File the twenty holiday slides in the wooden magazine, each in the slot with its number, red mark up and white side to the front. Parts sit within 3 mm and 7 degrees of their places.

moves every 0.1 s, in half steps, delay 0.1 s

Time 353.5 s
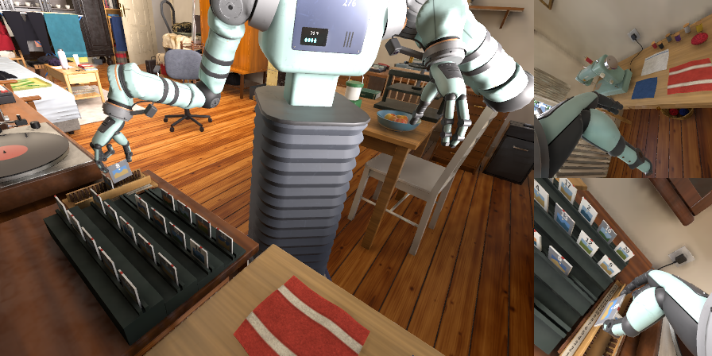C532 R412587397511599510426515434030t513511604i513569605m505538553e456561472 L580540367500600500486500599081t513510603i518411604m503410605e642528407

R486494520501578498500e499506478
R486494520501580498500e499508474
R486496520500580500500e520520454
R486496520501578503500e546532427
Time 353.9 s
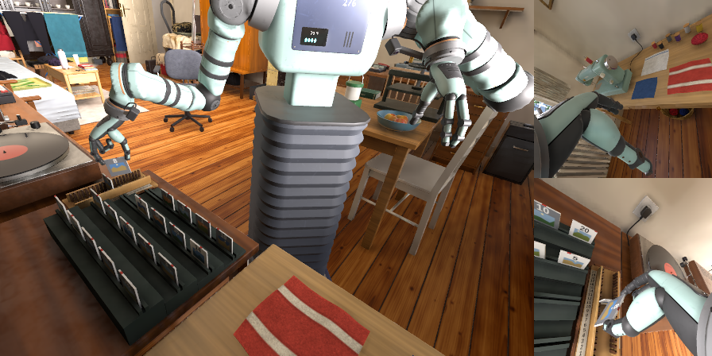C532 R410586401516599504403516480030t513511604i513569605m505538553e456562468 L580540367500600500486500599081t513510603i518411604m503410605e642528407

R486496520502576501500e555532412
R490498517502574501500e549522411
R494498515502564501500
R495498513502550501500
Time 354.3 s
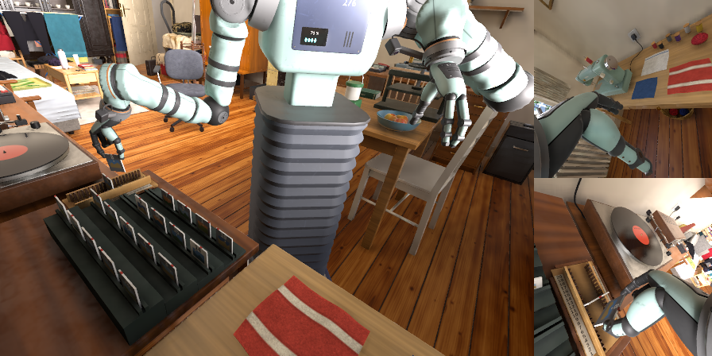C532 R406586405514599494411515543030t513511604i513569605m505538553e468568447 L580540367500600500486500599081t513510603i518411604m503410605e642528408

R494498510502534501500
R497498505502520501500
R501498503
R501498503500502500500
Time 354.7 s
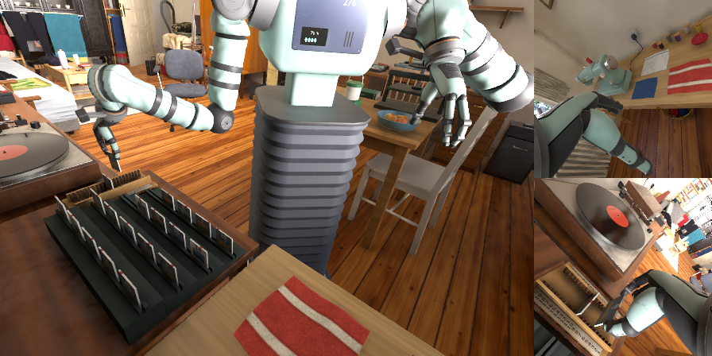C532 R405586407512599492423514562030t513511604i513569605m505538553e470568440 L580540367500600500486500599081t513510603i518411604m503410605e642528408

Rt501509500
hold
hold
R500516500
